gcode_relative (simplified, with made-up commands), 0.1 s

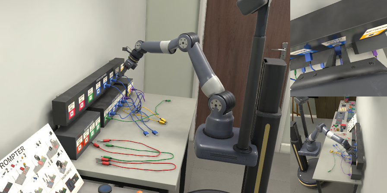R 686 -259 198, 57 1 -82, 1 -100 0, 19. Base. Camera 92 1609 758, 21 -92 -34, -97 -24 3

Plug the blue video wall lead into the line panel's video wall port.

G91 G1 X3.9 Y0.1 Z0.2 A-0.1 B-0.4 C0.0 S0.3
